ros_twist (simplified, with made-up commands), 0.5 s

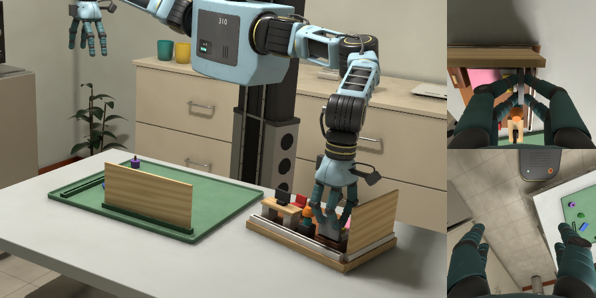R 432 -196 295, 0 0 -100, 0 100 0, 112, tips 19 -66 131, 19 66 131, -19 66 131, -19 -66 131. L 343 685 83, 0 -1 -100, 99 10 0, 3, tips 19 9 130, 19 -10 131, -19 -10 131, -19 9 131. Base. Camera 1240 1401 577, -61 -73 -31, -78 63 6

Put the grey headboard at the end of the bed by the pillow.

right_twist: {linear: {x: 0.000, y: 0.000, z: 0.000}, angular: {x: 0.00, y: 0.00, z: 0.00}}
right_gripper: {position: 0.112}
right_thumb: {thumb_x: 0.000, thumb_y: 0.000, thumb_z: 0.000}
right_index: {index_x: 0.000, index_y: 0.000, index_z: 0.000}
right_middle: {middle_x: 0.000, middle_y: 0.000, middle_z: 0.000}
right_ring: {ring_x: 0.000, ring_y: 0.000, ring_z: 0.000}
left_twist: {linear: {x: 0.001, y: 0.000, z: -0.013}, angular: {x: 0.00, y: 0.00, z: 0.00}}
left_gripper: {position: 0.000}
left_thumb: {thumb_x: 0.000, thumb_y: 0.000, thumb_z: 0.000}
left_index: {index_x: 0.000, index_y: 0.003, index_z: -0.002}
left_middle: {middle_x: 0.000, middle_y: 0.000, middle_z: 0.000}
left_ring: {ring_x: 0.000, ring_y: 0.000, ring_z: 0.000}
cmd_vel: {linear: {x: 0.000, y: 0.000}, angular: {z: 0.000}}
